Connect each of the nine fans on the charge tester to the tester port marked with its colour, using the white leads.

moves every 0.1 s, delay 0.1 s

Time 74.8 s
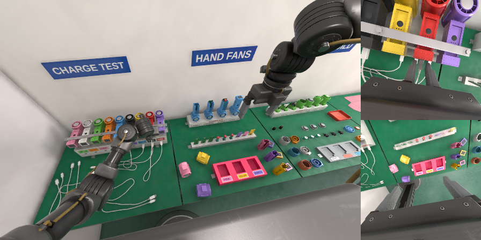C549 R572592336500600500598500519110e619498303 L454669364492591541598500520033e425628276

hold
L500499496
L501497491
L501494481
L498491472
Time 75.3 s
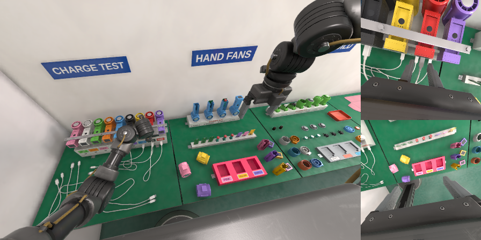C550 R572592336500600500598500519110e619498303 L454668360492591541598500520033e427631272

L489491462500498501500
L478492456501495501500
L467497456502489501500
L459502459503483501500
L454506466504480502500
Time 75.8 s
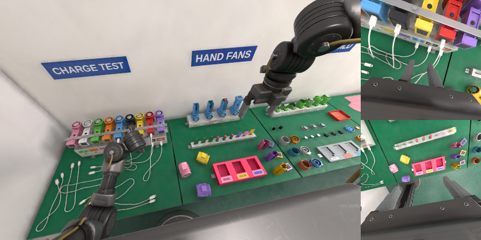C549 R572592336500600500598500519110e619498304 L442665339485589542594500534033e427641251

L452508471504479502500e458501473
L451510475504478503500e455496479
L451512478504478503500
L450513480504478503500
L450513482504477503500
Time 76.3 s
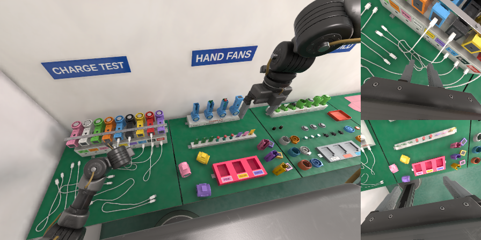C549 R572592336500600500598500519110e619498303 L419670327467585540577500564033e408639241

L450515484503477504500
L450516486503477504500
L449517488502477505500
L450517489502477505500
L451519491502477505500
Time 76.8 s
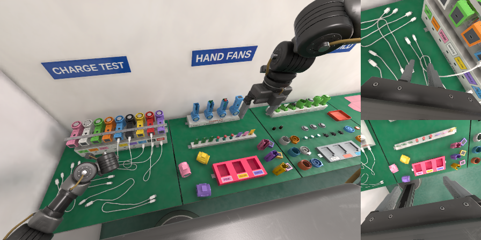C549 R572591336500600500598500519110e619498303 L393678319446580526544501590033e388631239

L451520492502478505500
L452521495501478505500
L455522497501479504500
L463522500501484503500
L471521503500490502500
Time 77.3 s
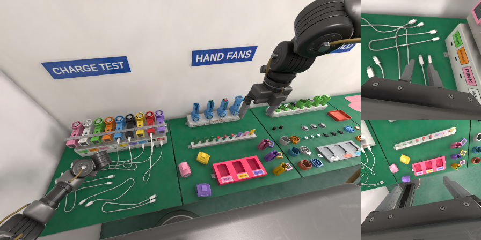C549 R572591336500600500598500519110e620498303 L368689316433575504506500600033e382625244

L482516505500496501500
L492512505500499501500e501495514
L497507503
hold
hold
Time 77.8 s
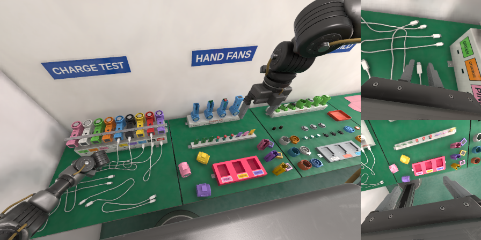C549 R572592336500600500598500519110e619498303 L361696318432573500500500600033e381623251

hold
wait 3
L501500501
hold
L500499501
hold
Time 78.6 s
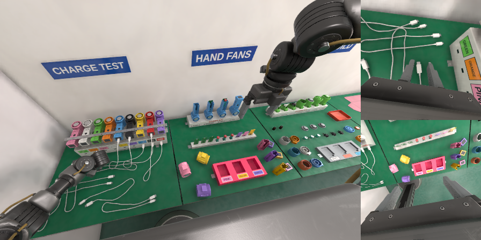C549 R572592336500600500598500519110e619498304 L361696318432573500500500600033e382623251

hold
hold
L500506500
L500512501
L500516501
L500517500
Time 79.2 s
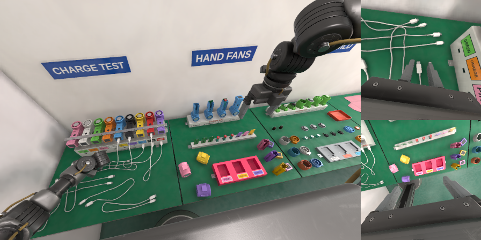C549 R572592336500600500598500519110e619498304 L361698318432573500500500600033e382623253

L500517499500500499500
L500514500
L500509500
L500505500
L500502500501500500500
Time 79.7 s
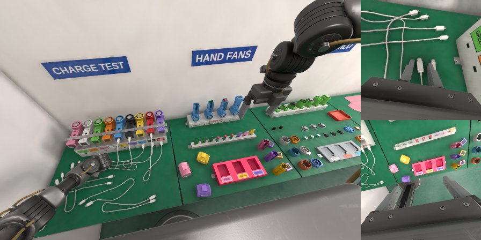C549 R572592336500600500598500519110e619498304 L361706318432574500500500600033e385623256

hold
hold
L500500499500500500467
hold
L500500500
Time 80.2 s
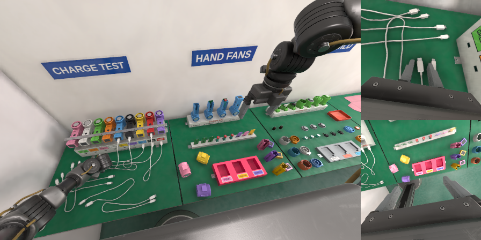C549 R572592336500600500598500519110e619498304 L361706318432574500500499600030e385623256

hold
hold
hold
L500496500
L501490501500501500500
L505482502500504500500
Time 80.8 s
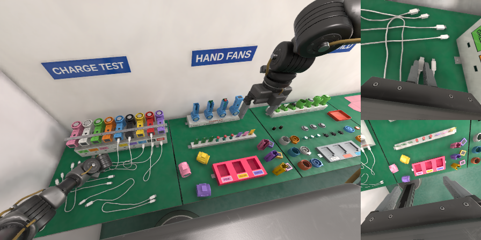C549 R572592336500600500598500519110e619498303 L361706318432574500500500600013e384623255

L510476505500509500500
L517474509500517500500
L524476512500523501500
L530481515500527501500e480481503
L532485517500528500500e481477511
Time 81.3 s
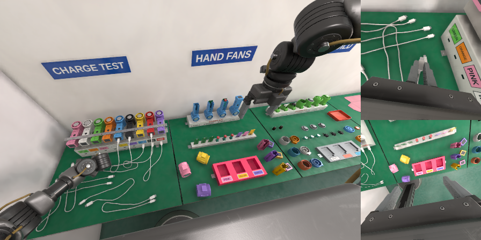C549 R572592336500600500598500519110e619498304 L368694322434573516522500597013e377620251

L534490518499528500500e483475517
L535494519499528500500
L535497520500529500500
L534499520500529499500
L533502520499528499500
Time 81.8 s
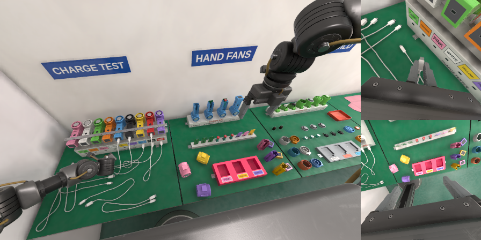C549 R572592336500600500598500519110e619498304 L388689333452573549571500570013e369604263

L533505522500528500500
L531508524500528500500e507486524
L528510525500526500500e510491522
L521512524500520500500e512498517
L515514522500514499500e513503513
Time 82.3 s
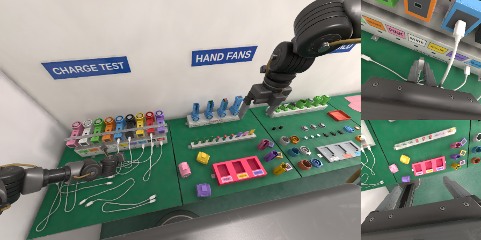C549 R572592336500600500598500519110e619498304 L403693345480573565596501529013e373599274

L508512516500508499500
L502509510
L500505505
hold
hold
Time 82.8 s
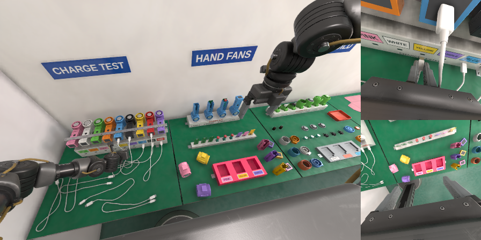C549 R572592336500600500598500519110e619498304 L406698351487573567598500519013e376600277

hold
L500500502499499500500
L499499504
L499499506499500500500
L499500506
L499500506
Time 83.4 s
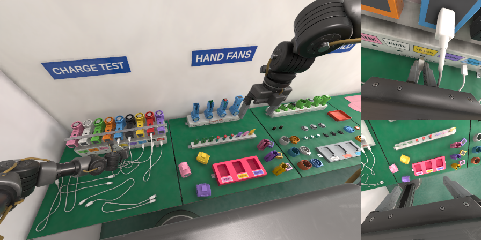C549 R572592336500600500598500519110e619498304 L405698353486574566598500520013e377600278

L499499507
L498500511
L497500514
L496500516
L497500518
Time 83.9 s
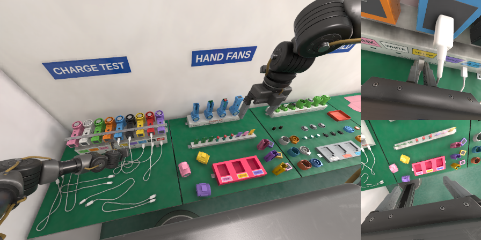C549 R572591337500600500598500519110e619498305 L405698356487575565598500520013e378601280

L496500519
R499502504 L496500520
hold
hold
hold
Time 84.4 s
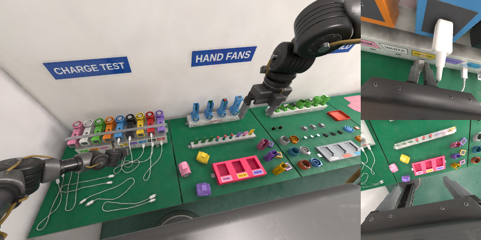C549 R572591337500600501598500519110e619498305 L405698357487575564598501519013e378601281

hold
R499501505
L498500513
L499500507e501498503
R498501505 L499500502
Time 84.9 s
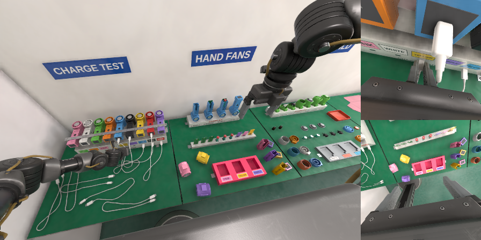C549 R572591337500600500598500519110e619498305 L405698357486575565598501520013e378601281

R499501504 L500500499
L501500498
hold
hold
L501500498499500500511
